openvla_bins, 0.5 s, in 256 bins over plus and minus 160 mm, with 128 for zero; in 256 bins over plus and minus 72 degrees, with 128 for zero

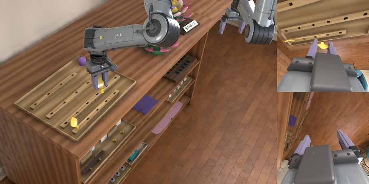R 480 -320 1688, -6 73 69, 99 -5 14, 94. L -165 -34 1399, -4 76 64, 81 -36 47, 36. Base. Camera 1071, 6 -73 -69

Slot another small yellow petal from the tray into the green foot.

128 128 128 128 128 128 255 187 57 190 128 162 162 75 128 128 128
